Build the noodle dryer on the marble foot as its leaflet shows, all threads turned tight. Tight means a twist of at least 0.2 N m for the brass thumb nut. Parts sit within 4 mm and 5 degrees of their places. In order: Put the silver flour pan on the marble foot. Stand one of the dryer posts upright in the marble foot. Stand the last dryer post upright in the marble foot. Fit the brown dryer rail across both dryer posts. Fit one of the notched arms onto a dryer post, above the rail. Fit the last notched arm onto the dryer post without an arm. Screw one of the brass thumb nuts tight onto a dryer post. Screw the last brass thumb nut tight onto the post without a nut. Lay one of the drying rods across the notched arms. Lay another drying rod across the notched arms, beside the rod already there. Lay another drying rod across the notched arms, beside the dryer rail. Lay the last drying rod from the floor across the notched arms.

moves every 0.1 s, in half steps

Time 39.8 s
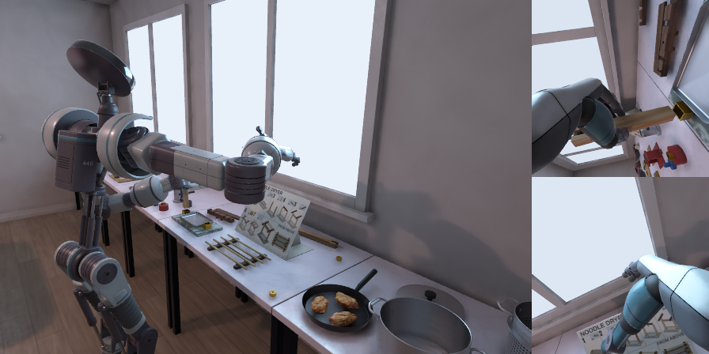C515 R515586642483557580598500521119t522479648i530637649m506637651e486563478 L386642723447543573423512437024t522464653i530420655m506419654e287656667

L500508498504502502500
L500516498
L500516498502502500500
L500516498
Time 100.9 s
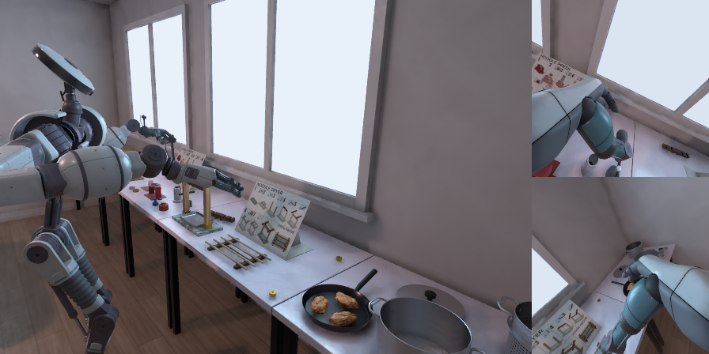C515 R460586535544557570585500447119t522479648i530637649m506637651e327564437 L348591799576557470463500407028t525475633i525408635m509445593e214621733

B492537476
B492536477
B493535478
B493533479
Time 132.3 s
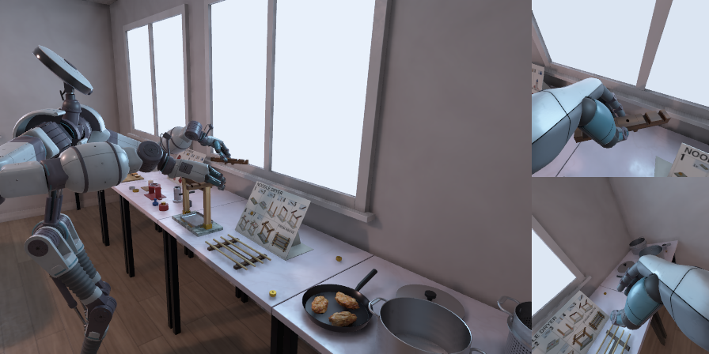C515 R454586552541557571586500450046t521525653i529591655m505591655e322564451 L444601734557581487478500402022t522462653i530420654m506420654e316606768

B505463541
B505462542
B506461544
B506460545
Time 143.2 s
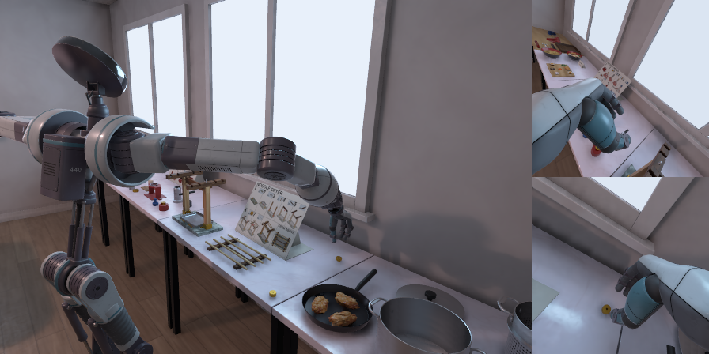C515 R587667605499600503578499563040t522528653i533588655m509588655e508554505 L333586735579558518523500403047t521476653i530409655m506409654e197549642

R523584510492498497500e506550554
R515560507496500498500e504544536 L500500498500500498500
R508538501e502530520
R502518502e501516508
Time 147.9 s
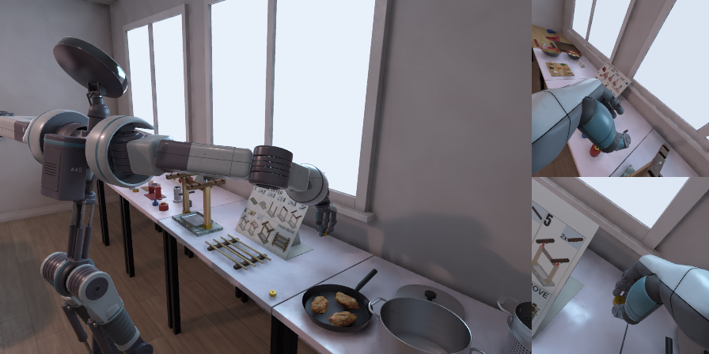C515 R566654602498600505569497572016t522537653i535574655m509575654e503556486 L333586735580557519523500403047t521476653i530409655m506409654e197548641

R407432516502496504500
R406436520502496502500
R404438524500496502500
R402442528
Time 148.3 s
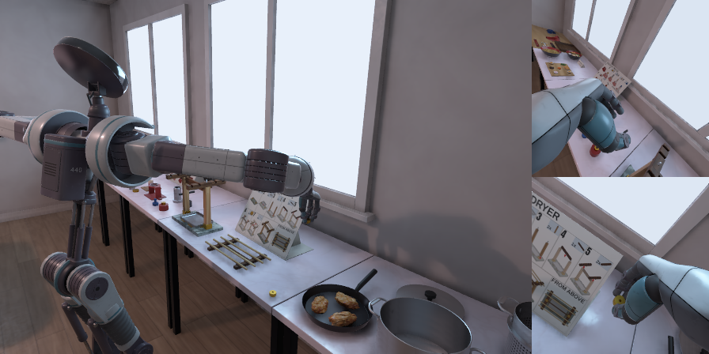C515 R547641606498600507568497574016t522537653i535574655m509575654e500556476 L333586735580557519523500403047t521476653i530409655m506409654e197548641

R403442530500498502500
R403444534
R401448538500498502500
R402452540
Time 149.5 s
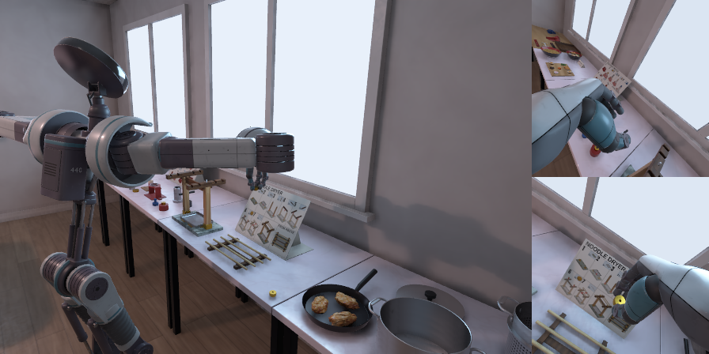C515 R487612633498600507568497573017t522537653i534574655m509574654e506547496 L333586735580557519523500403047t521476653i530409655m506409654e197548641

R403466558e514458599
R403466558498502500500e509460610
R403472558e506462614
R406474562498502500500e498460621
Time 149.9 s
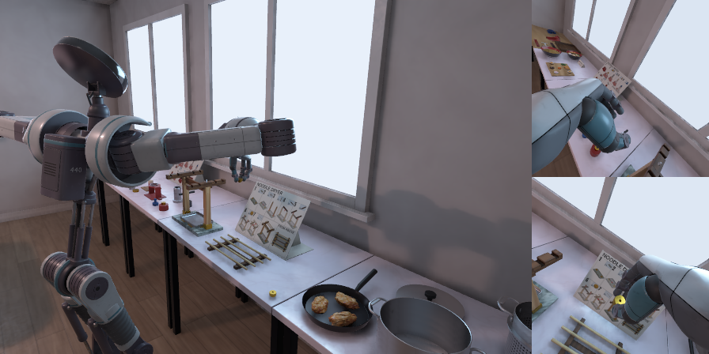C515 R468606644498600506569497573017t522537653i534574655m509574654e508538518 L333586735580557519523500403047t521476653i530409655m506409654e197548641

R406476564498502500500e491460626
R406482566498504500500e483464632
R406486568498504500500e474466635
R407490570498504498500e468470636
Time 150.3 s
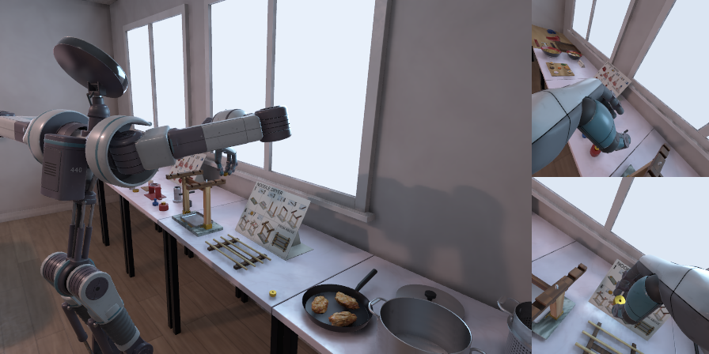C515 R449602658498600504571498571017t522537653i534574655m509574654e506531545 L333586735580557519523500403047t521476653i530409655m506409654e197548641

R409492572498506498500e460474635
R413506571496506498500e451482634
R417514573496508498500e445490630
R425524568496508498500e444500618
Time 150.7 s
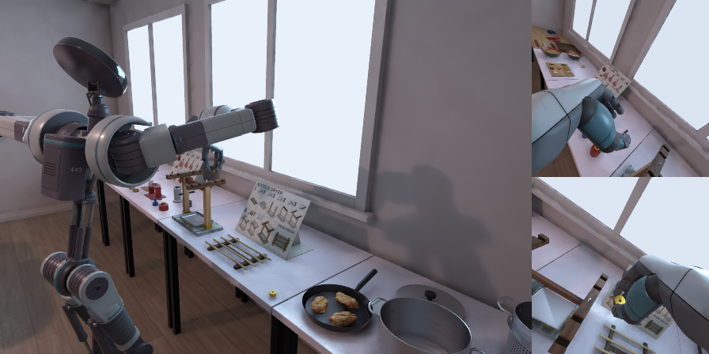C515 R431604673500600502574499567017t522537653i534574655m509574654e496527572 L333586735580557519523500403047t521476653i530409655m506409654e197548641

R436536559496508498500e448510602
R454536545498506498500
R473534527500504500500
R489526513500504500500
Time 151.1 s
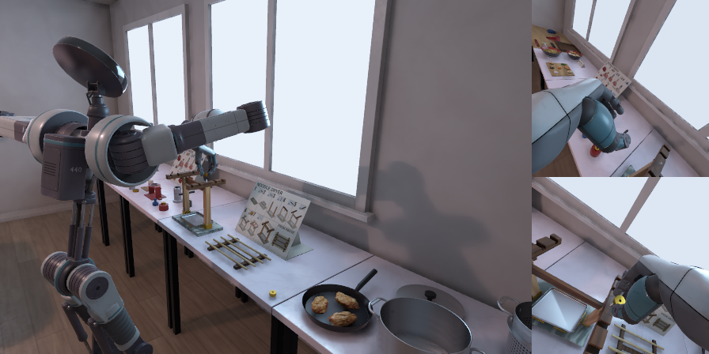C515 R423611681500600499577500564017t522537653i534574655m509574654e487529589 L333587736580557519523500403047t521476653i530409655m506409654e197548641

R498516504
R500508500
hold
hold
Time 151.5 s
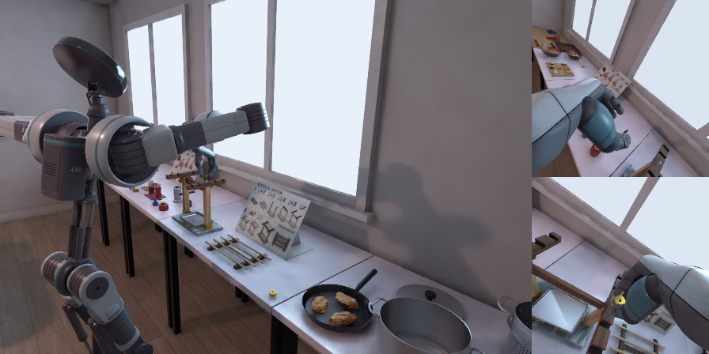C515 R423613681501600500578500563017t522537653i534574655m509574654e487531590 L333586735580557519523500403047t521476653i530409655m506409654e197548641

hold
R500502500
Rm499493498
hold
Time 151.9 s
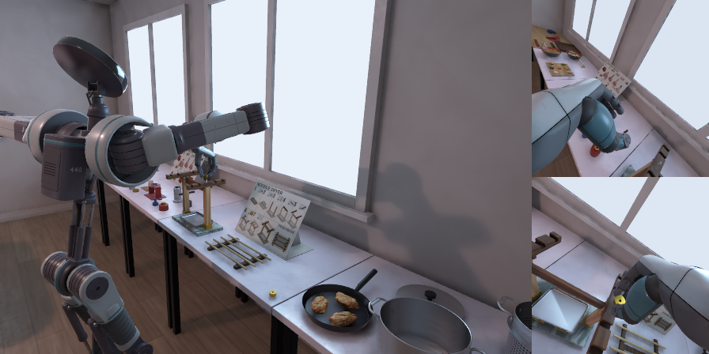C515 R423613681501600500578500563017t522537653i534574655m509574654e487531591 L333586735580557519523500403047t521476653i530409655m506409654e197548641

hold
R502500500
R504504502
R504508502
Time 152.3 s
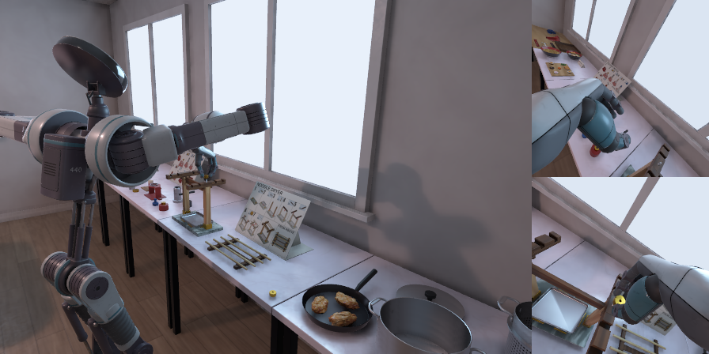C515 R423614681501600500578500563017t522537653i534574655m508574655e487531590 L333586735580557519523500403047t521476653i530409655m506409654e197548641

R504510502
R502508502
R500508502502500500500
R500508500
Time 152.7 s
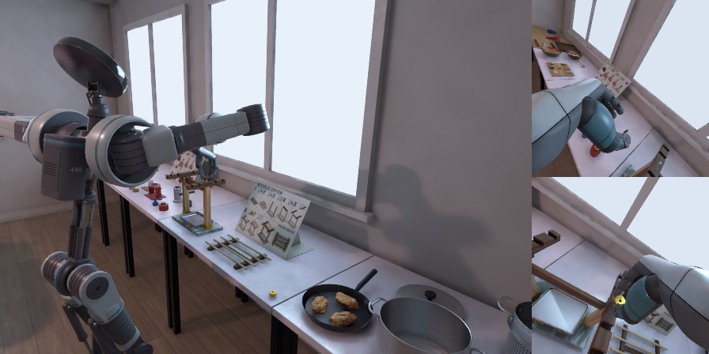C515 R424616682501600500578499563017t522537653i534574655m508574655e487532591 L333586735580557519523500403047t521476653i530409655m506409654e197548641

R500508500
R500508500
R500510500
R500508500
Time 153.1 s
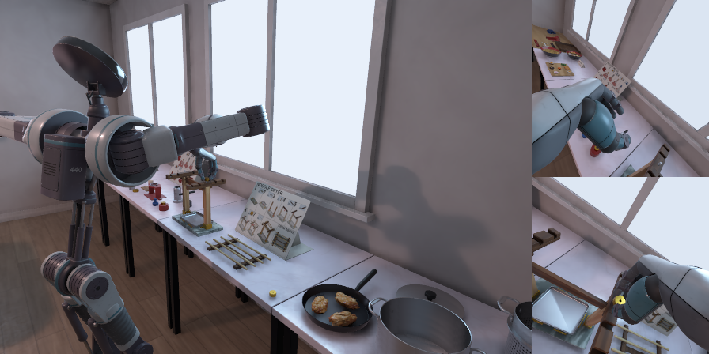C515 R424618682501600500578499563017t522537653i534574655m508574655e487533591 L333586735580557519523500403047t521476653i530409655m506409654e197548641

R500504500
R500502500
hold
hold
Rt501518495
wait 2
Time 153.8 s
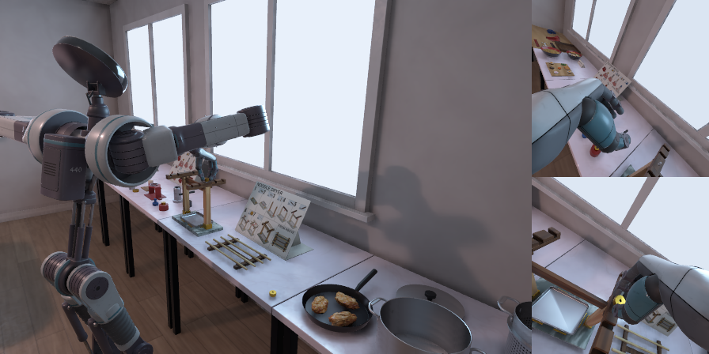C515 R424618682501600500578499563016t522537653i533574655m508574655e487534591 L333586735580557519523500403047t521476653i530409655m506409654e197548641

R500502500500522500500
R500502500500550500500
R498502500498584502500e445494570
R496504500498606500500e412440585
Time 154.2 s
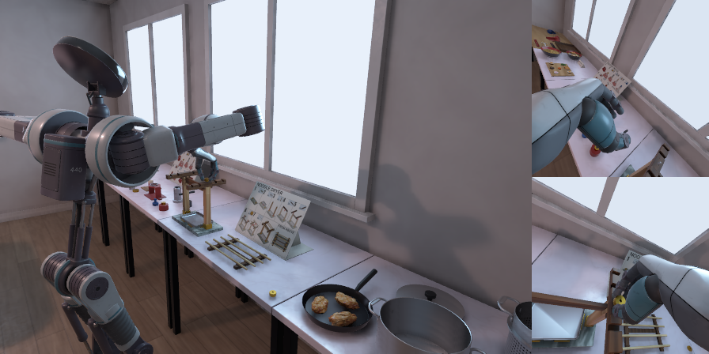C515 R424618681499600501596501526016t521537653i533574655m508574655e482534598 L333586735580557519523500403047t521476653i530409655m506409654e197548641

R494502501498618498500e390406586
R496500500498622498500e399428573
R498500500498624500500e432486557
R502500500498624500500
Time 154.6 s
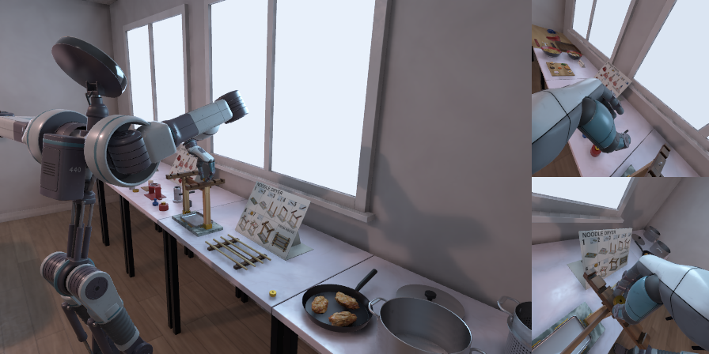C515 R423618681500600501584500445016t521537653i533573654m508574655e464522612 L332587735580557519523500403047t521476653i530409655m506409654e197548641

R504500502498624500500
R504500502498624502500e497542514
R500500500498622502500
R498500500498622502500
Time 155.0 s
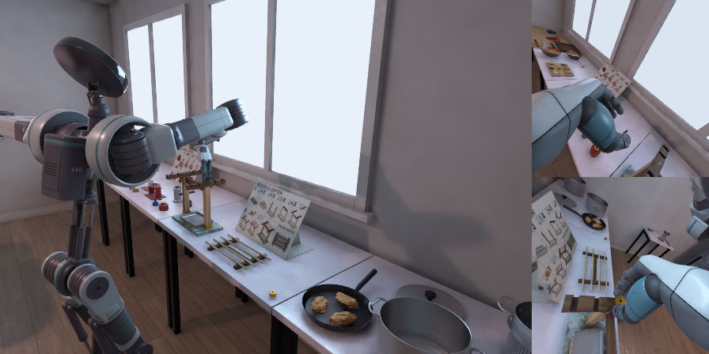C515 R424618682501600501513501401016t521537653i533573654m508574655e464530615 L333586735580557519523500403047t521476653i530409655m506409654e197548641

R498500500498622502500e540526474
R502500500500622502500
R504500500500620502500
R504500500500620504500e577518426
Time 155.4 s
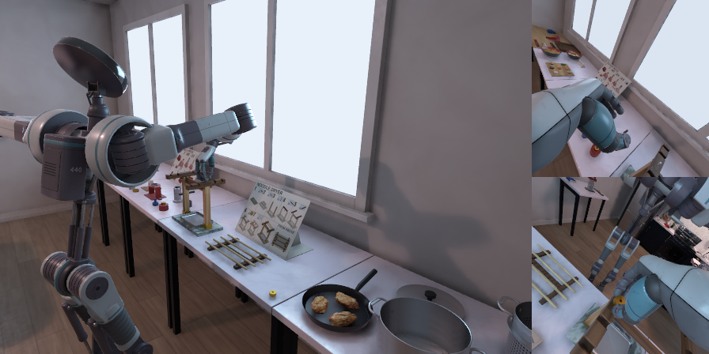C515 R423618681502600500434501425016t521537653i533573654m508574655e473533608 L333586735580557519523500403047t521476653i530409655m506409654e196548641

R502500500500620504500
R500500500500622504500
R500498500502624502500
R500498500502622502500t504518495m500492496e554448400
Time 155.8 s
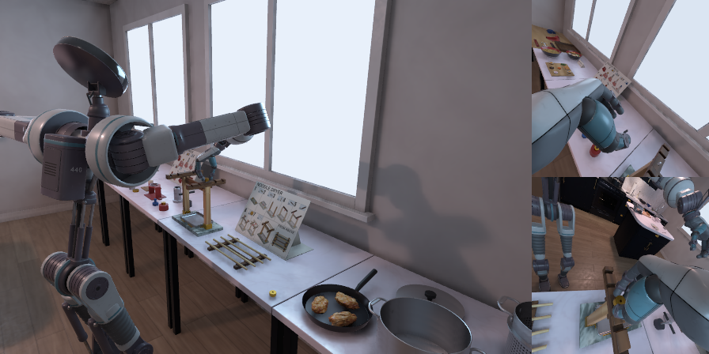C515 R423618682502600499400502500016t521537653i533573654m508574655e487532590 L333586735580557519523500403047t521476653i530409655m506409654e197548641

R500500500502614504500
R500500500502606504500
R498500500504594502500
R498500500504578502500
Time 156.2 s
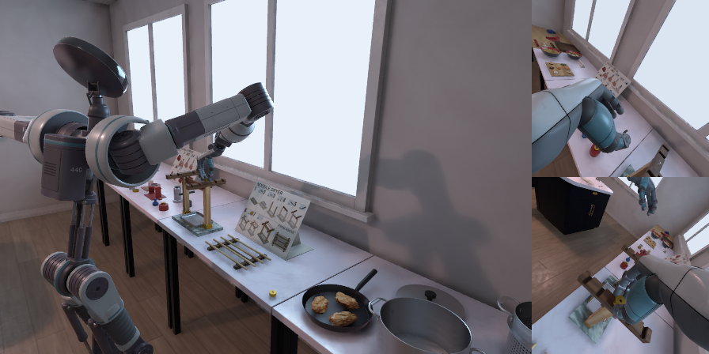C515 R423618682501600499424501565016t521537653i533573654m508574654e489514578 L333586735580557519523500403047t521476653i530409655m506409654e197548641

R498498500502554502500
R500500500502528500500
hold
R504500500
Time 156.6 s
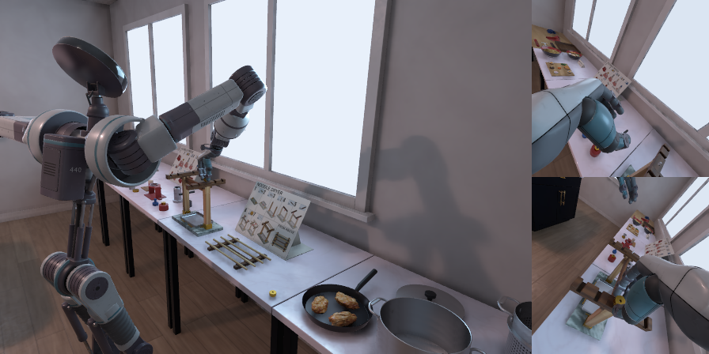C515 R423618682501600500437501578016t521537653i533573654m508574654e482500578 L332586735580557519523500403047t521476653i530409655m506409654e197548641

hold
hold
hold
R498500500500498500500t502515496i499492498m500494498
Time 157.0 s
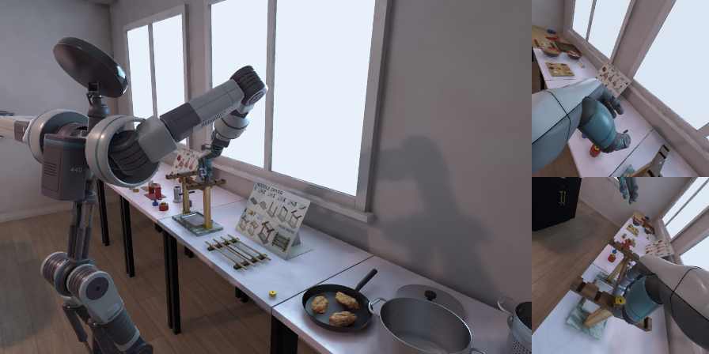C515 R424618681501600500437500577016t522537653i533573654m508574654e482500578 L333586735580557519523500403047t521476653i530409655m506409654e197548641

R498500500500494500500t501506499i500497499m500498499
R500500500500478500500t500499500i499500500m500501500
R502500502500458500500i499501500
R506500501500436500500t500499500
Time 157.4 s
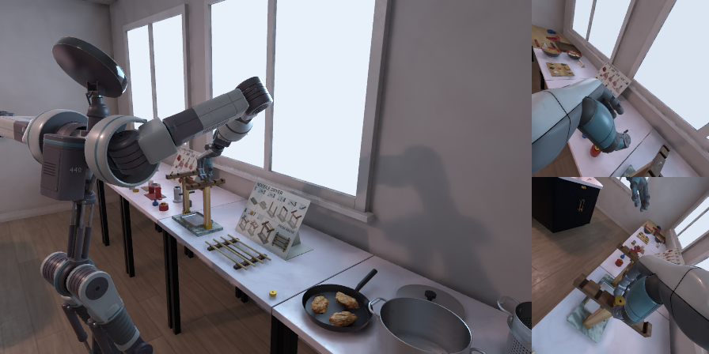C515 R423618682501600500422501563020t522535654i533575655m508576655e487509577 L332586735580557519523500403047t521476653i530409655m506409654e197548641

R506500501500418500500i500501500m500501500
R504502502498404502500t499498500i500502500m500503500
R500502504498392500500t499495499i500508499m500509499e480582574
R496500504498384500500t499494500i500511499m500509500
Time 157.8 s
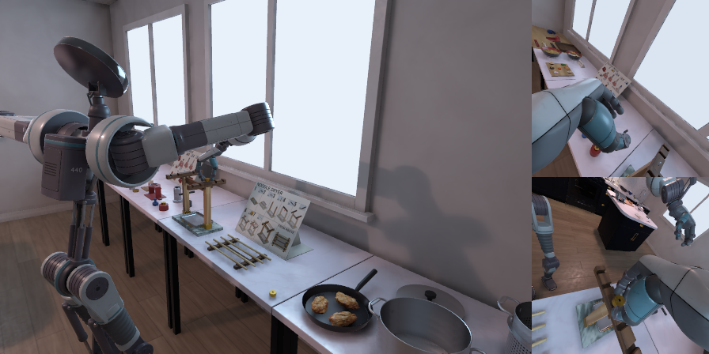C515 R424618682501600501400501499029t521532653i533580655m508581654e491531584 L333586735580557519523500403047t521476653i530409655m506409654e197548641

R496500504498382498500t500496500
R496502502498382498500t500499500i500504500
R498502502498382498500t500502500i500499500m501501500e423508594
R498500500498382496500
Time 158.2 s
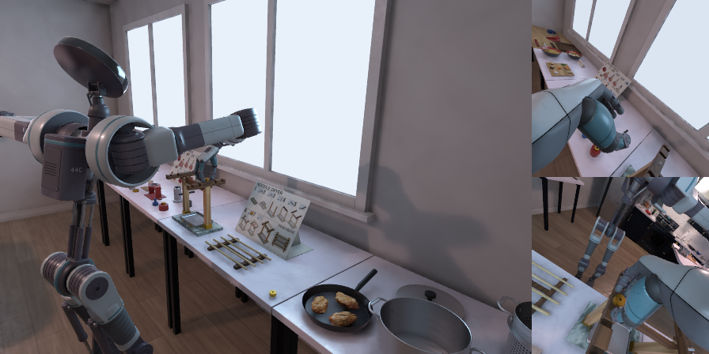C515 R424618682499600501433500425035t521530653i533586654m509585655e479538603 L333586735580557519523500403047t521476653i530409655m506409654e197548641

R496498500500382496500t500501500
R494498501500382496500
R496500500500384496500e444476544
R496500498499384494500
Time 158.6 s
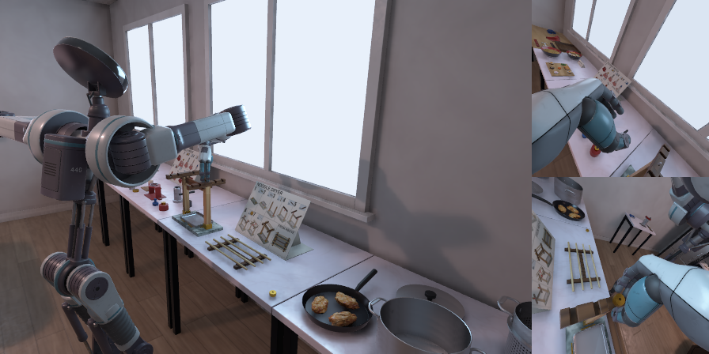C515 R424618682499600501509501400034t521531653i533585654m509586654e467536614 L333586735580557519523500403047t521476653i530409655m506409654e197548641

R496498498501382494500e455432517
R496500496500382496500e468428505
R500496498500382496500
R500504496500382498500e510454477
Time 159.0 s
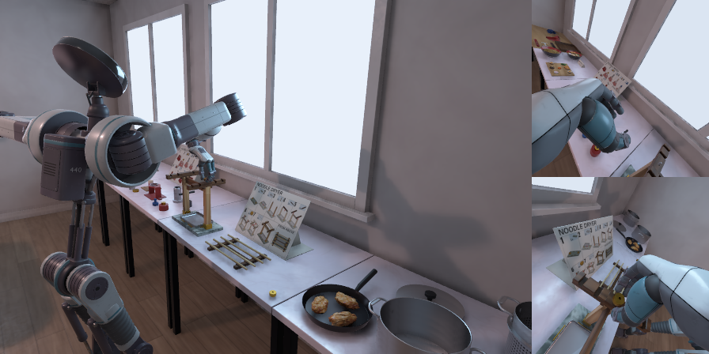C515 R423619682500600499579500439034t521531653i533585654m509586654e462524615 L332587735580557518523500403047t521476653i530409655m506409654e197548641

R502498498502382498500
R504496498504382498500
R504500496502382500500e556478438
R502500496502382500500
